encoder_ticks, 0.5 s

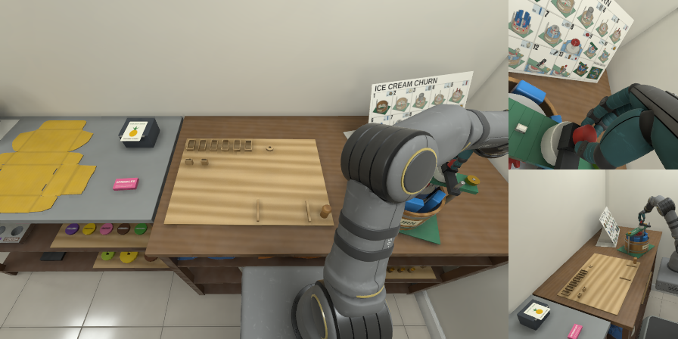R joints -8 31 -75 97 52 45 -45, 390 -369 1087, -6 -6 -100, 77 -64 -1, 12, tips 12 28 103, 19 53 104, 5 52 104. Torso joints 578. Base. Head 0 52. Camera 13 160 1543, 62 0 -79, 0 -100 0
1954,2395,1194,3151,2640,2559,1534,12,12,28,103,19,53,104,5,52,104,578,0,0,2048,2047,2641

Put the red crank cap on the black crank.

1945,2389,1172,3122,2612,2596,1563,13,12,27,103,19,55,105,5,54,105,577,0,0,2048,2046,2640
